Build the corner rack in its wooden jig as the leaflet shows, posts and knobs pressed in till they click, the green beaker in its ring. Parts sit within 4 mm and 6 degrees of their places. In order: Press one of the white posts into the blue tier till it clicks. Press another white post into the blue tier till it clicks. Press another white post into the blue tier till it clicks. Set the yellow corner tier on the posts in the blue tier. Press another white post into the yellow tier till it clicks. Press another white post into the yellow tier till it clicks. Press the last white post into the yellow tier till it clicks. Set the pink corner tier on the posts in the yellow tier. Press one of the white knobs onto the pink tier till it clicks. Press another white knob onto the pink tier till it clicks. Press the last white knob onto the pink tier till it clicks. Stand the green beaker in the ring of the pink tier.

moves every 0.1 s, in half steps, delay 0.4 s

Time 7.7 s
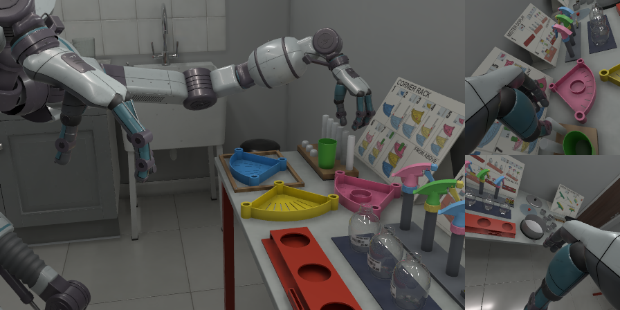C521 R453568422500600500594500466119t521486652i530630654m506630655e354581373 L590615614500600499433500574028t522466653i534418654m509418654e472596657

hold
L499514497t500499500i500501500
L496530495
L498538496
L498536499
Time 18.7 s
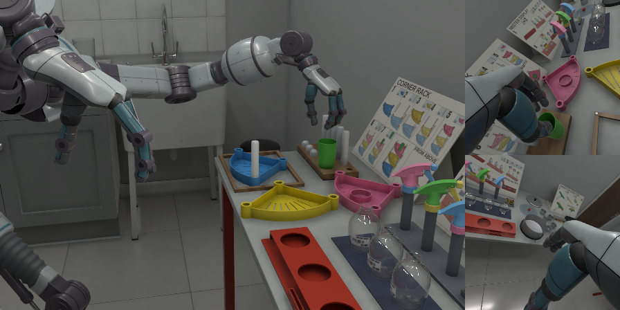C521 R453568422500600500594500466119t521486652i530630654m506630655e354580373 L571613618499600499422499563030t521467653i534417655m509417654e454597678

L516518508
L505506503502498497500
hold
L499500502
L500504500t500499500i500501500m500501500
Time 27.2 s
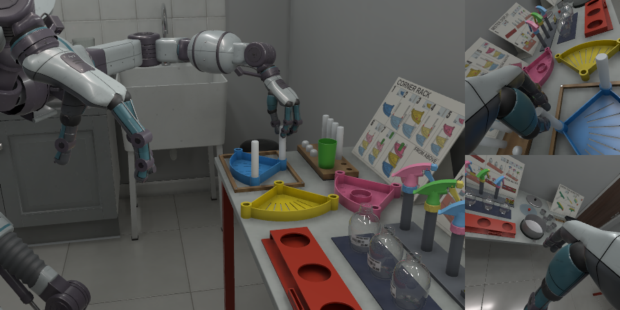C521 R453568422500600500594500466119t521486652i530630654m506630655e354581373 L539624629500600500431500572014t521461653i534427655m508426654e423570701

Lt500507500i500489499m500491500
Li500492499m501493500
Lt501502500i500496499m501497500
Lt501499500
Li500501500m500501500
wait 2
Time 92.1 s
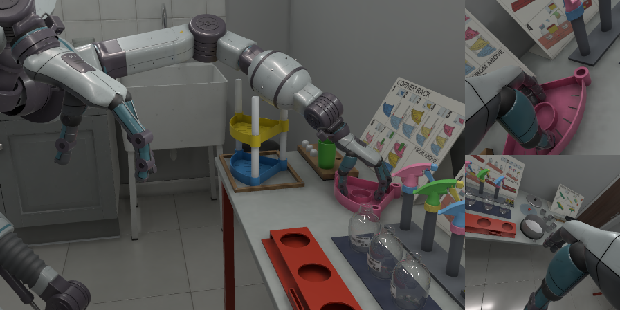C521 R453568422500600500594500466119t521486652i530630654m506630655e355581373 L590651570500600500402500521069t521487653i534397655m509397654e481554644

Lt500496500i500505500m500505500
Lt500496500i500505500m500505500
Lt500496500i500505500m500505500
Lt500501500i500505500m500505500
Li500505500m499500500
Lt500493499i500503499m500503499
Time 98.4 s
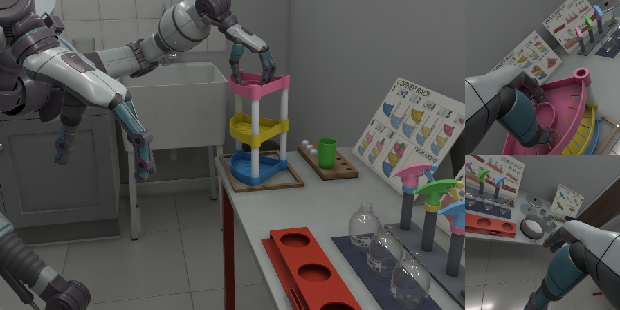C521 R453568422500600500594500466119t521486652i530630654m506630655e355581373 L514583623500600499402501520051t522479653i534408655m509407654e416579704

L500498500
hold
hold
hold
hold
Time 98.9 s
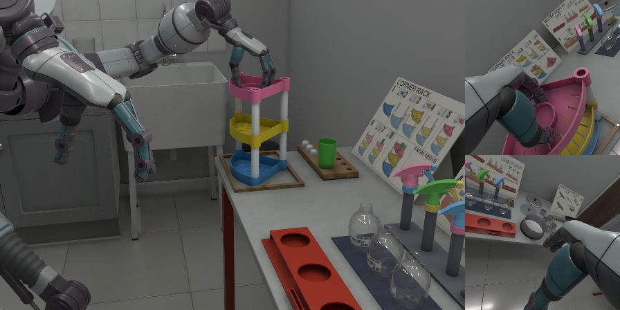C521 R453568422500600500594500466119t521486652i530630654m506630655e355581373 L514585623501600499402501520051t522479653i534408655m509407654e416580704

hold
L500500500t501476496i499512498m500512497
Lt500493499i500504499m500504499
Lt500501500i500499500m500499500
hold
Li500499500m500499500
Lt500500499i500499500m500499500
Lt500503500i500497500m500497500
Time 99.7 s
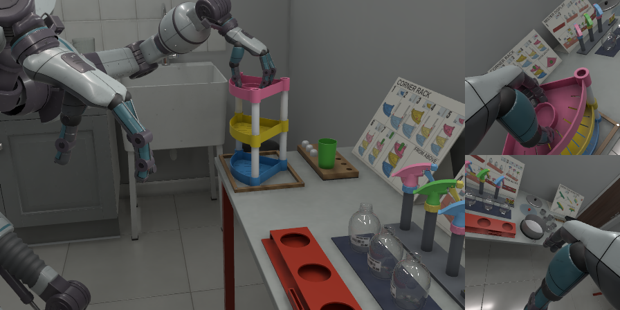C521 R453568422500600500594500466119t521486652i530630654m506630655e355581373 L514585623500600499402501520053t522481653i534408655m509407654e416580704

Lt500506500i499492500m500493500
Lt500506500i499492500m500492500
Lt500503500i500494500m500495500
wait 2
Lt500499500
hold
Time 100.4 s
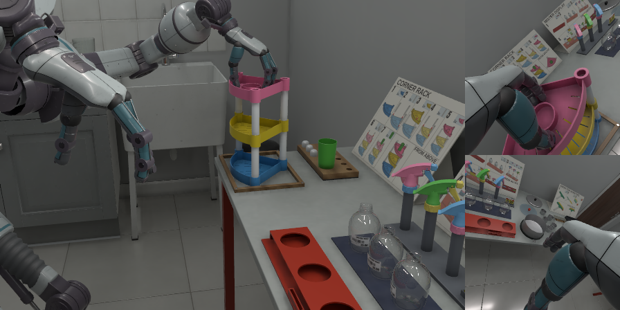C521 R453568422500600500594500466119t521486652i530630654m506630655e355581373 L514585623501600499402501520069t522487653i533398655m509398655e416580704

hold
L500474500t500497500i500502500m500502500
L505448503t500494500i500505500m500506500
L526436511500506500500t500491500i500509500m500509500
L552446522500512500500t500489500i500510500m500511500
L581468536500518500500t500489500i500511500m500511500
L601488543500522500500i500506500m500505500
L607500547500524500500t500498500i500505500m500504500
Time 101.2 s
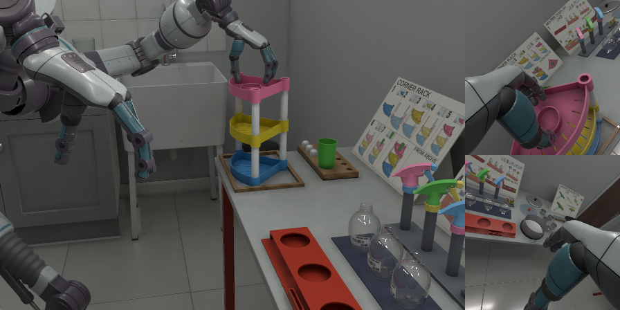C521 R453568422500600500594500466119t521486652i530630654m506630655e355581373 L515578624501600499402501521062t522483653i534400655m509401655e417577704

L606506546501524498500t500498500
L591532539501524498500i500503499m500503499
L575560531499524497500t500491498i499506498m500506498
L559590527500524496500t500499500i499500500m501500500
L549604523500524496500i500498501m500498501
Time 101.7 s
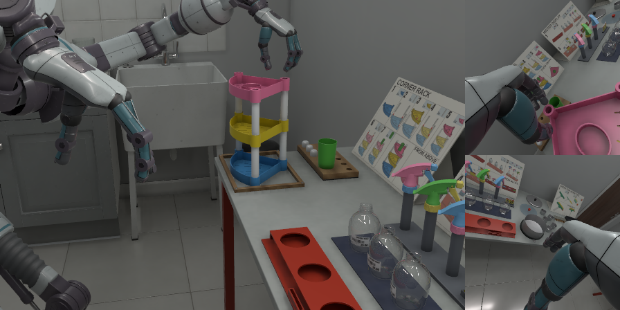C521 R453568422500600500594500466119t521486652i530630654m506630655e355581373 L540572634499600499408499540038t522472653i534413655m509413655e426560699

L544612520501526498500m500497501
L542612519501526498500e527504486
L542610519501526498500
L541610518501524498500
L538610518501522498500
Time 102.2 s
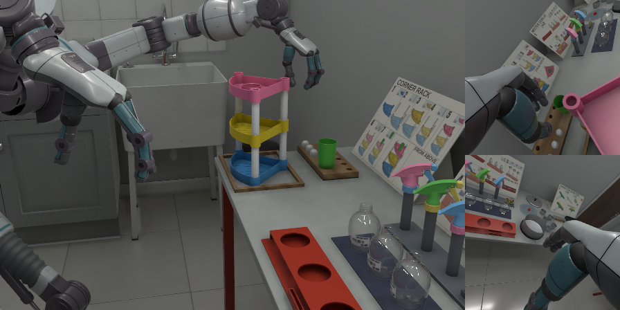C521 R453568422500600500594500466119t521486652i530630654m506630655e355581373 L555591640500600499418500558034t522469653i533414655m509414654e431557697

L531610514500520500500
L518606509500512500500
L507596504
L501576503
L500554500
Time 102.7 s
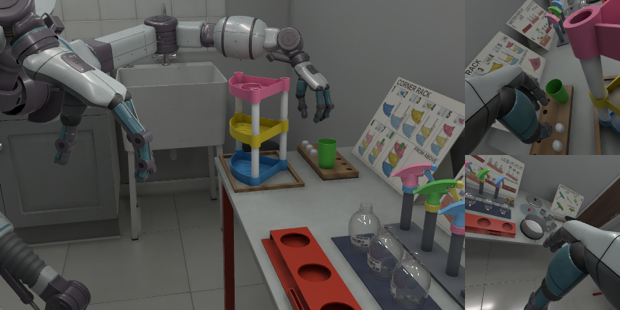C521 R453568422500600500594500466119t521486652i530630654m506630655e355581373 L565619644500600500433500574036t522470653i534414655m509414654e440556691

L498528499
L498512499
L500500500
hold
hold
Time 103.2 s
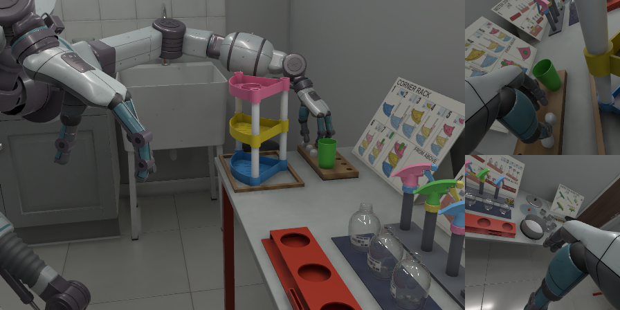C521 R453568422500600500594500466119t521486652i530630654m506630655e355581373 L567639645499600500436500577036t522470653i534414655m509414654e446559687

hold
L500502500t500499500i500501500m500501500
L501506498
L502510497501500498500
L502512497
L502512497
L502512497
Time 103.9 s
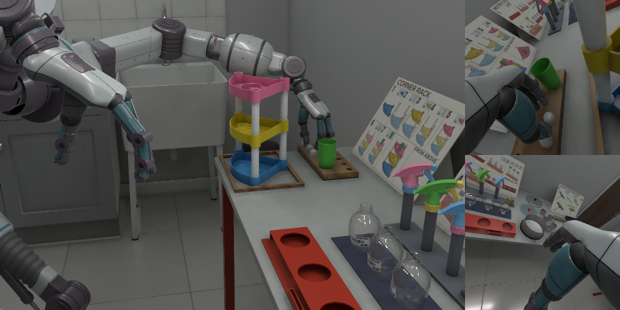C521 R453568422500600500594500466119t521486652i530630654m506630655e355581373 L567639645500600500436500576035t522470653i534414655m509414654e446559687

L501512498
L500512500
L500510500
L501510498
L501512498
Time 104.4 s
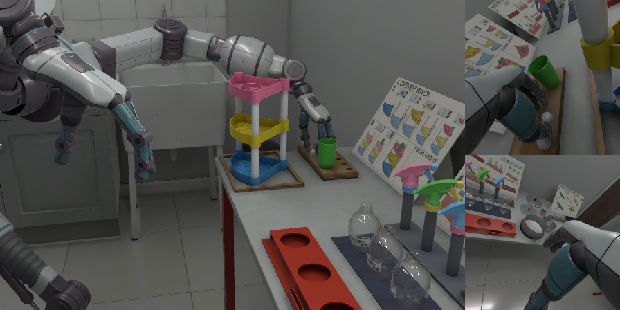C521 R453568422500600500594500466119t521486652i530630654m506630655e355581373 L567642644500600500436500577034t522469653i534415655m509415654e447560687

L500512500
L500512500
L500512500
L500512500
L500500500
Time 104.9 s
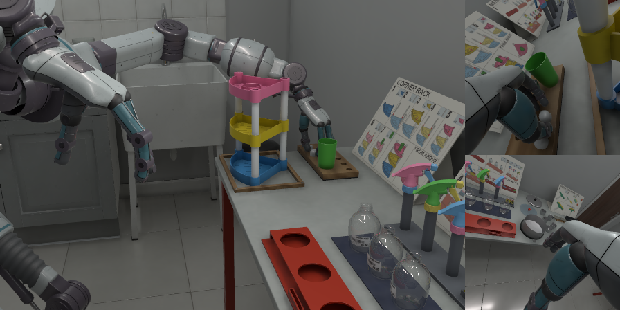C521 R453568422500600500594500466119t521486652i530630654m506630655e355581373 L568646644500600500436500576034t522469653i534415655m509415654e447561686

hold
hold
hold
hold
hold
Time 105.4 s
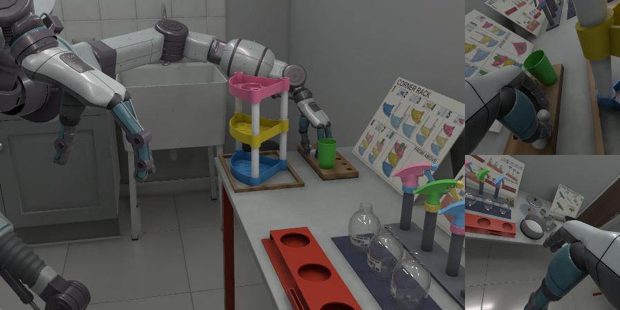C521 R453568422500600500594500466119t521486652i530630654m506630655e354581373 L568646644500600500436500576034t522469653i534415655m509415654e448561686

Lt500499500i500503500m500502500
Lt500496500i500506500m500505500
hold
L500500500t500496500i500506500m500505500
Lt500496500i500506500m500505500
Li500506500m500505500
Lt500496500i500506500m500505500
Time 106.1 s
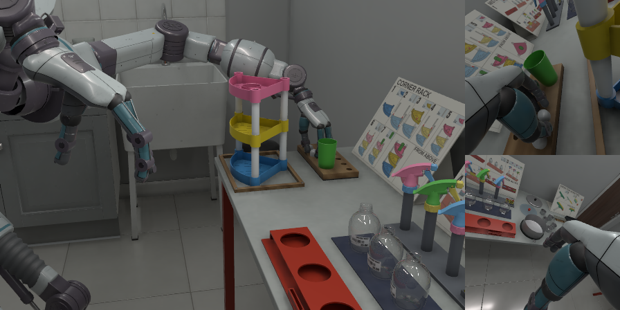C521 R453568422500600500594500466119t521486652i530630654m506630655e355581373 L568647644500600500436500576028t522467653i534419655m509418654e448561686

Lt500501500i500507500m500505500
Lt500496499i500503499m500501499
Lt501489497i499505498m500504498
Lt502480495i498506497m500506497
Lt502480495i498508497m499508497
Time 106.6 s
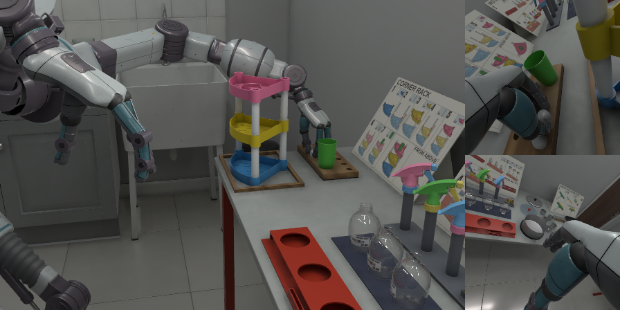C521 R453568422500600500594500466119t521486652i530630654m506630655e355581373 L568646644500600500436500576018t522464653i534426655m509424655e448561686

Lt502481495i498510497m499509497
Li498511496m499509496
hold
hold
L500474500
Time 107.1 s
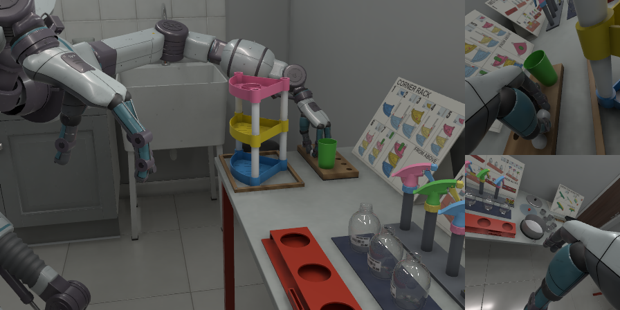C521 R453568422500600500594500466119t521486652i530630654m506630655e355581373 L568646644500600500436500576014t521461653i534427655m509425654e447561686

L500444500
L498412499
L497398498
L493388496
L488388493
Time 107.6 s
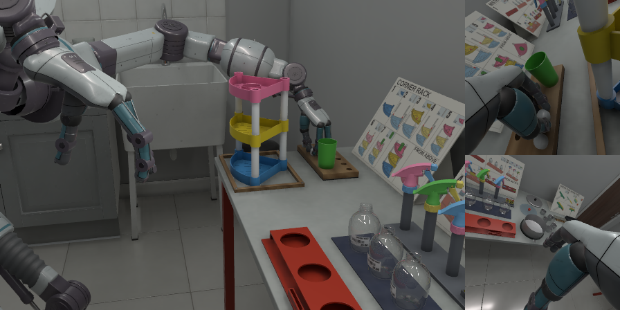C521 R453568422500600500594500466119t521486652i530630654m506630655e354581373 L568643644500600500436500577014t521461653i534428655m508426654e447560686

L482388484
L475390475
L469392467499502502500
L465394465
L465394465
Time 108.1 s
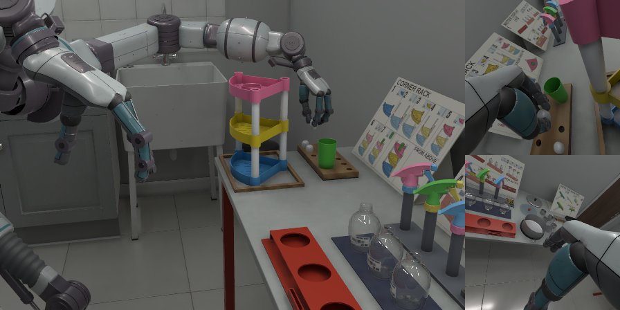C521 R453568422500600500594500466119t521486652i530630654m506630655e355581373 L565614643501600500436500576014t521461653i534428655m508426654e441554690

L465394465
L465394465
L463398461
L451420449e491492504
L438446436
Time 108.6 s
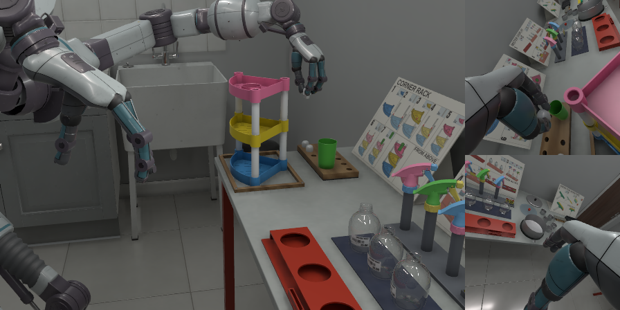C521 R453568422500600500594500466119t521486652i530630654m506630655e355581373 L557589635501600500436501577014t521461653i534428655m508426654e438551692

L425474426499502502500
L421484419
L417490417
L417490417
L419492418
